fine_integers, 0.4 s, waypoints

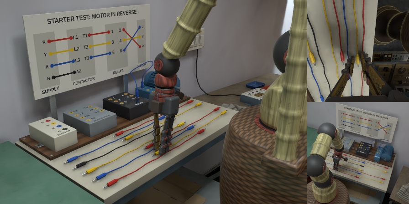R 408 98 27, 0 11 -99, -100 -3 0, 20. Base. Camera -239 847 561, 63 -69 -35, -74 -67 -1
40805,9801,2709,-21956,21317,1263,1981,0,0,0

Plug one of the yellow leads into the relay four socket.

40794,9797,1908,-21962,21341,1243,0,0,6,2
